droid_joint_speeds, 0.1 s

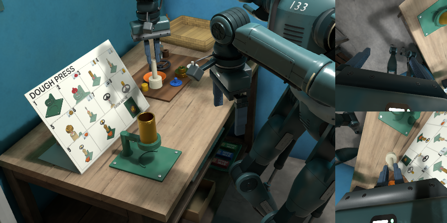R joints 93 39 -80 100 -85 102 153, 458 -162 255, 0 0 -100, 100 -3 0, 15. L joints 99 57 -80 120 -77 102 -116, 376 225 276, 0 0 -100, 0 -100 0, 110. Torso joints 388. Base. Camera 660 873 767, -18 -81 -56, -96 27 -8

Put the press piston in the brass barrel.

[0.19, -0.88, -0.07, -0.83, 0.05, 0.04, 0.01, 1.00, 0.02, -0.01, 0.01, -0.01, 0.02, 0.02, 0.00, 0.00, -0.009, 0.000, 0.000, 0.00]
